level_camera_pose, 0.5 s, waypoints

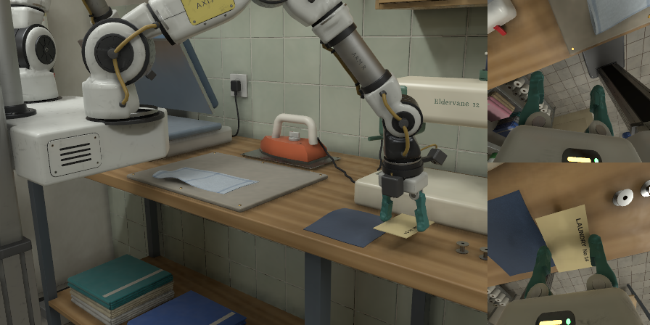R 282 343 874, 10 99 9, 69 0 -73, 58. L -334 210 1368, 0 100 0, 16 0 -99, 72. Camera 395, -1 25 97, 100 3 0
R570586469510599509569500427058 L417553592500600500516500401072

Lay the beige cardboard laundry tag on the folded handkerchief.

R538579503509599509572500431056 L416553592
